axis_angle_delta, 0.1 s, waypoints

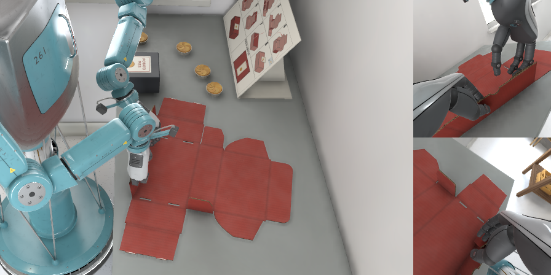R 372 -52 858, 0 57 -82, 0 -82 -57, 30, tips 15 25 124, 22 69 125, 4 70 125. L 343 35 830, 2 -27 -96, -100 1 -3, 0, tips 14 -40 124, 17 -52 125, 3 -52 124. Base. Camera 567 -756 1956, -4 61 -79, 97 20 11

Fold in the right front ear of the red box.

right position: -0.3 0.3 0.2; rotation: 0.61 0.58 -0.54 0.1; gripper: 3.0; thumb: 0.0 0.1 0.0; index: -0.1 0.0 0.1; middle: 0.0 -0.1 0.0
left position: -0.1 0.2 -0.9; rotation: 0.50 0.83 0.25 0.7; thumb: 0.4 -2.5 -1.1; index: 0.3 1.6 -0.7; middle: 0.1 0.6 -0.3
base: 0.0 0.0 0.0
